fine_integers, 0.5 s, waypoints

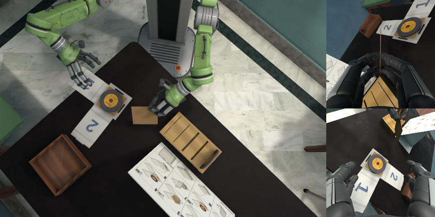R 538 -231 1024, 35 61 -71, 87 8 49, 117, tips 19 -67 146, 18 66 147, -18 66 146, -18 -66 147. L 633 54 995, 53 -63 -57, -80 -15 -59, 0, tips 19 5 146, 18 -7 146, -18 -6 146, -18 6 146. Base. Camera 810 119 1951, -19 -3 -98, -18 98 1
53786,-23142,102380,-17154,-22282,-11473,11701,1877,-6655,14629,1842,6645,14671,-1842,6610,14623,-1842,-6596,14690,63348,5372,99516,18581,-20272,14477,0,1858,488,14600,1842,-694,14629,-1842,-572,14615,-1842,621,14577,0,0,0

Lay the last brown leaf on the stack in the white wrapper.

53767,-23129,102358,-17155,-22276,-11464,11764,1877,-6656,14625,1842,6679,14672,-1842,6617,14615,-1842,-6555,14695,61043,-5487,98285,11315,-25982,15231,28,1858,-526,14097,1842,861,13901,-1842,878,13895,-1842,-719,13915,4,-16,1
